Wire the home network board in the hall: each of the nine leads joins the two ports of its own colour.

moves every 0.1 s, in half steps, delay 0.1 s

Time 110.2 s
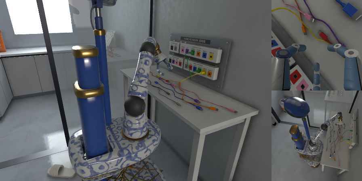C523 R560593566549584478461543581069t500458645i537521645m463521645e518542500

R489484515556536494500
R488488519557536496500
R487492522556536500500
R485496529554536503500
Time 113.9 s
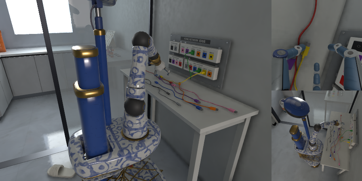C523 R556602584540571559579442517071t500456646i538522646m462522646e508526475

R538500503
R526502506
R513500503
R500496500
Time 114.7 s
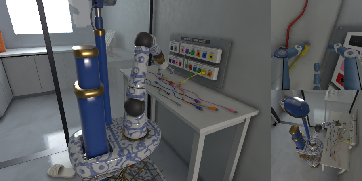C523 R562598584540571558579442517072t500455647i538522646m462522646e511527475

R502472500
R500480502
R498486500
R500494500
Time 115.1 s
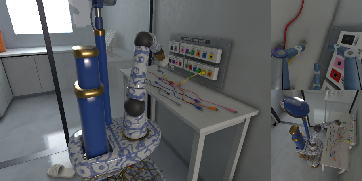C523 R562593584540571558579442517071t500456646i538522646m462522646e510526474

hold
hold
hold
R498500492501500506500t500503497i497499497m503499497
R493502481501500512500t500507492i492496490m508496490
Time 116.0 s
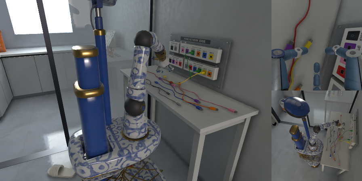C523 R559595577529575559587453516048t500468635i528516634m473516634e510524468

R492516475501500522500i489494500m511494500
R497508486501502514500t500502500i490494500m510494500
R499504494500502508500t500505500i495497500m505497500
R500502498t500509500i496498499m504498499
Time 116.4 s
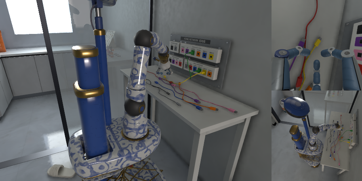C523 R557598571517578560593467516028t500473633i517510633m483510633e511524464

Rt500506500i499499499m501499499
R500500500t500504497i492495495m508495495
Rt500501500i499499500m501499500
Rt500504500
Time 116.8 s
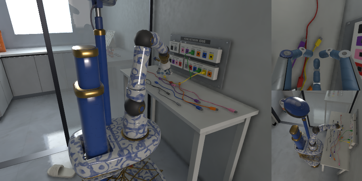C523 R557598571516579559594469515016t500481632i513507632m487507632e511524464

R500500500t500502501i505503502m495503502
R501504506500494500500
R504512516500488500500
R507522527500478500500i501501500
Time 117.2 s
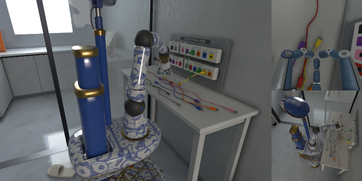C523 R557598571515579560594469517016t500483632i514508632m486508632e511524465

R507528535500472500500
R506528533500474500500
R505524528500478502500
R502522518502484501500
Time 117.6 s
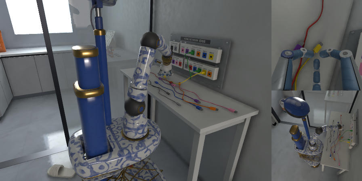C523 R558604578505579561589469533018t500483632i515508632m485508632e520527470

R503522512502490500500
R502518508
R500516506t500499501
R499514504
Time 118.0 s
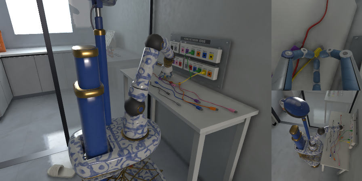C523 R558608581499579562586469540017t500485631i515509632m485508632e525529473

Rt500496502
Rt500497502
Rt500497502
Rt500497502
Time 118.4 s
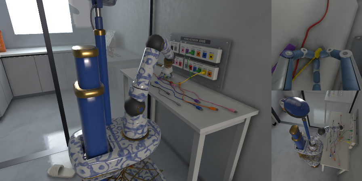C523 R558609581499579562586469540018t500484632i515509632m485508632e526530474

hold
R496504501t500501501i498499500m502499500
R496506501t500504501i496498500m504498500
R496508501t500504500m504498500
R498508500t500504500i496498500m504498500
R500508500t500504500i496497500m504498500
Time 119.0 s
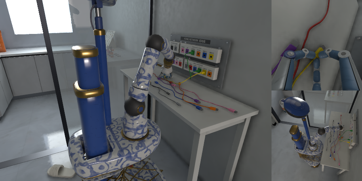C523 R558609581499579562586470540010t500488632i512507633m488507633e526530474

Rt500504500i496497500m504497500
Rt500500501i499500500m500499500
R500504502t500503498i495497497m505496497
R500500502t500504498i494496496m505496496
R500494502t500504497
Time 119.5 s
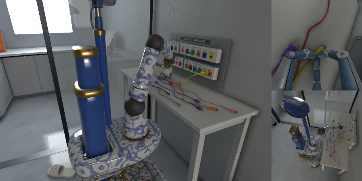C523 R558610581499579562586469540007t500490633i510506633m490507633e525530474

R500486500m506496495
R491476496t500505497i496498498m506495496
R484472494m506495495
R486476493t500506496i496498497m507495494
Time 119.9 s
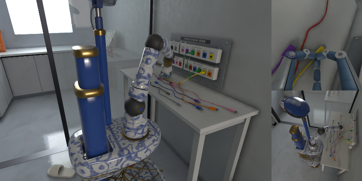C523 R557607581500579562586469540002t500490633i506503630m491506633e524529473

R493482496i495497497m508494494
hold
hold
hold
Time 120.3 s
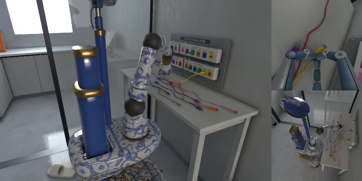C523 R555603580500579562586469540001t500491633i505503630m492506633e522528471

R497490486498506500500
R494478468496514501500
R492462442497524503500
R490450420495532503500
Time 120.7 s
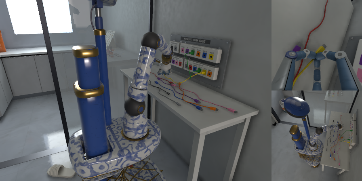C523 R555601577502579561588470536001t500491633i505503630m492506633e518526469

R489440406493536504500t500507495i495497496m508494493
R492438401493538506500t500508495i494496495m510493492
R497440398495538505500t500509494i493496494m511492491
R499442397497536503500i492495494
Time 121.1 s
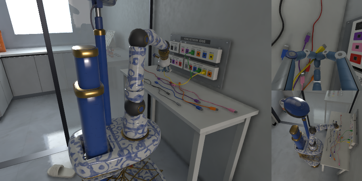C523 R553589558514581556595474514001t500491633i505503630m492506633e502522455

R507442397496534501500
R513442398499532502500
R527444401499532502500
R540446405500530502500
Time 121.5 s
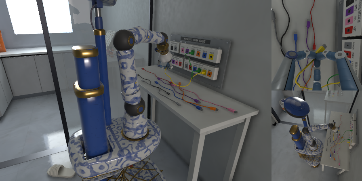C523 R555577536526582551596475490001t500491633i505503630m492506633e486523442

R561450416502530501500
R577454427504532499500
R590458438506536499500
R598460446507540496500
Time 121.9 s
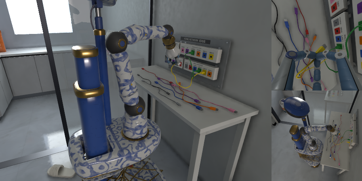C523 R567566518536581546592477468001t500491633i505503630m492506633e480524439

R605464457507540494500
R605468465507538494500
R596474478505532495500
R583480487505526495500
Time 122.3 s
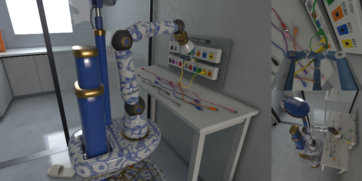C523 R589558508550578538579477443001t500491633i505503630m492506633e487522444

R562488499503516495500
R538494505
R520498505i493496495m509492492
R509498502t500507495i495497496m508493493
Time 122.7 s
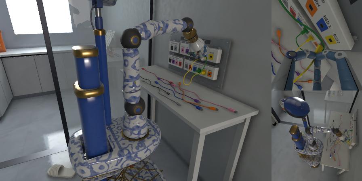C523 R602555507556576533571477433001t500491633i505503631m493507633e496521449

hold
hold
R500500500
hold
R500500500500502500500
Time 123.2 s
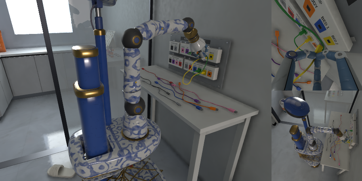C523 R603555508556576533571477433001t500491633i505503631m493507633e497521449

R502500500501508498500
R502500501505512495500
R500500502506520492500
R502500501508526492500
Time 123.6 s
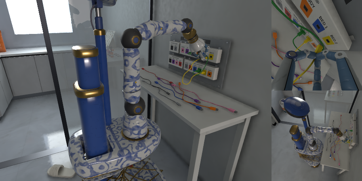C523 R604555508560574531565477428001t500491633i505503631m493507633e496521449

R502500501508528490500
R500500502508524490500
R500500502504516493500
R500500500501508498500
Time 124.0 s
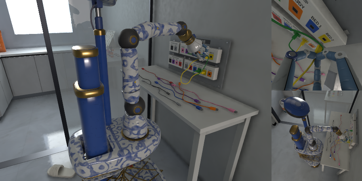C523 R604555508570568523549477416001t500491633i505503631m493507633e493522449

R500500500500504500500
R500500500
hold
hold
